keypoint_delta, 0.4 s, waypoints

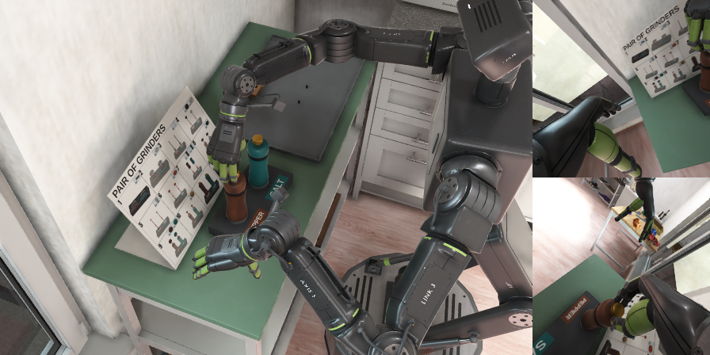R -80 1088 879, -1 100 1, -27 1 -96, 22, tips 14 27 125, 24 64 126, 6 65 126, -10 41 66, -21 39 60. L -77 1060 600, 0 100 0, 97 0 -23, 96, tips 15 12 123, 21 -106 124, 4 -106 125, -13 -107 122, -28 -104 102. Base. Camera 2085, 0 78 62, 100 0 0

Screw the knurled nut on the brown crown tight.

R501500501508501476492501525t502511496i499494498m500497497r500500497l501500497 L500500500 B500500500
